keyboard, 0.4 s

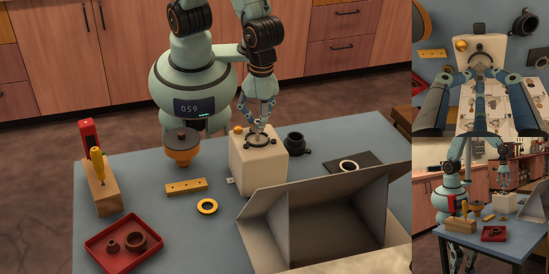R 121 679 949, -1 100 0, 94 0 -33, 18, tips 0 -17 146, 14 8 146, -15 8 146. Base. Camera 886, -2 61 79, 100 3 0

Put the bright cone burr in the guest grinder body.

> d1 f2 s1 l1 x15
